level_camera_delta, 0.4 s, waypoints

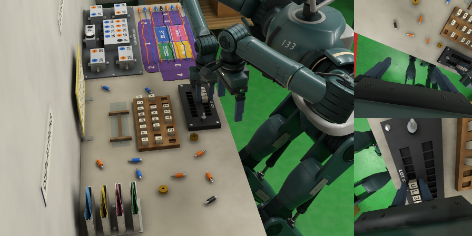R 80 1049 1430, 0 100 0, -99 0 -13, 32. L 131 844 1117, 0 100 0, -31 0 95, 110. Base. Camera 1083, -1 62 78, 100 2 0

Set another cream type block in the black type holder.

R481461498 B500500500
